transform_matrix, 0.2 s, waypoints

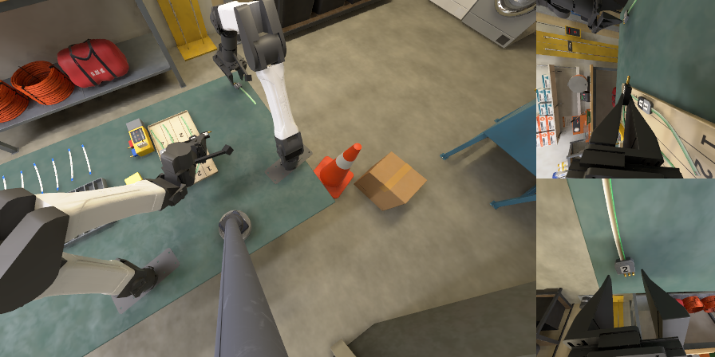R 499 -393 33, 25 1 -97, -3 100 0, 49. L 300 -104 92, 81 -47 -34, -29 18 -94, 8. Camera -118 -37 619, 27 -24 -93, -66 -75 0
right matrix: -0.968 -0.035 0.249 0.499 -0.033 0.999 0.011 -0.393 -0.249 0.002 -0.969 0.033; gripper: 0.049
left matrix: -0.501 -0.294 0.814 0.300 -0.865 0.180 -0.468 -0.104 -0.009 -0.939 -0.345 0.092; gripper: 0.008

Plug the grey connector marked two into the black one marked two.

right matrix: -0.968 -0.035 0.248 0.499 -0.033 0.999 0.011 -0.393 -0.248 0.002 -0.969 0.018
left matrix: -0.501 -0.293 0.814 0.300 -0.865 0.180 -0.468 -0.104 -0.010 -0.939 -0.344 0.092; gripper: 0.000
